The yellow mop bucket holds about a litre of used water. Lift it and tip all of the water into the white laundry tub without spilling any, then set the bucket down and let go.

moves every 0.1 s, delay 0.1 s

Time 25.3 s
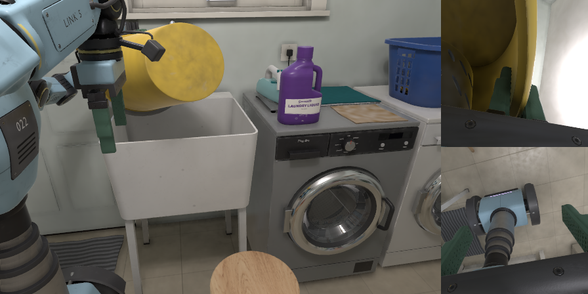C526 R454552366499600500517500401110e442519296 L433519516564480426491402519010e341571529

hold
hold
hold
hold
hold
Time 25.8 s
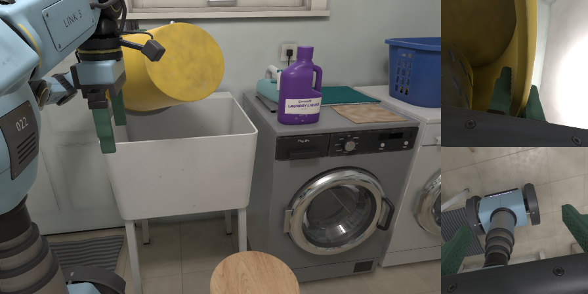C526 R454552366499600500517500401110e442519296 L433519516564480426491402519010e341571529

hold
hold
hold
hold
hold
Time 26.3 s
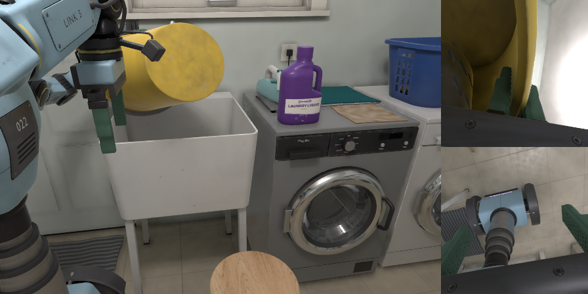C526 R454552366499600500517500401110e442519296 L433519516564480426491402519010e341571529

hold
hold
hold
hold
hold
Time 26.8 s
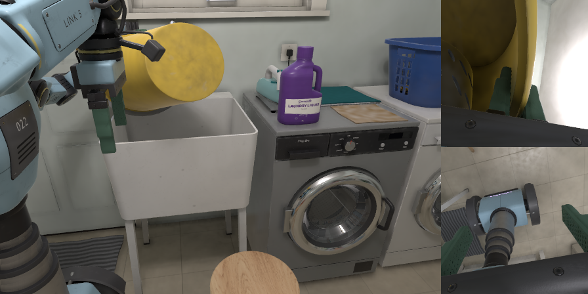C526 R454552366499600500517500401110e442519296 L433519516564480426491402519010e341571529

hold
hold
hold
hold
hold
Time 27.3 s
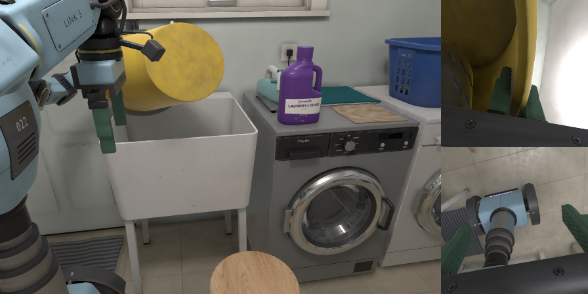C526 R454552366499600500517500401110e442519296 L433519516564480426491402519010e341571529

L501495498498500499500
L504493495500499500500
L509489490502498502500
L513487486504498503500
L518485480507499505500
